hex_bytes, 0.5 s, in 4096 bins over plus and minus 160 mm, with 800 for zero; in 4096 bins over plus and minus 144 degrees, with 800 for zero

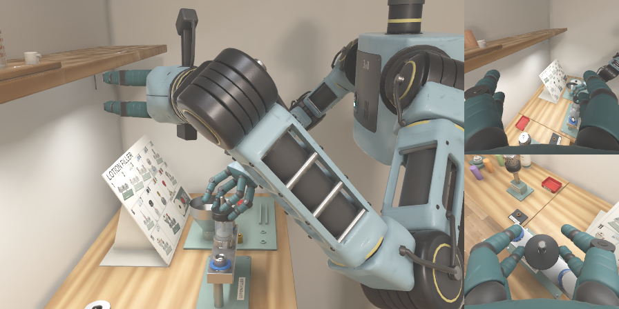R -39 406 889, -61 66 -45, -60 -1 80, 53, tips 19 -35 131, 19 35 131, -19 34 132, -19 -33 132. L -98 87 563, -42 10 90, 91 9 41, 112, tips 19 66 131, 19 -66 131, -19 -66 131, -19 66 131. Base. Camera 619, -1 30 95, 100 3 0

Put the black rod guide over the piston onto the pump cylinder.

8A480974A8217407436608007A880080084F8008008867F48007727F4800800800800800800000800800800800800800800800800800800800800800800
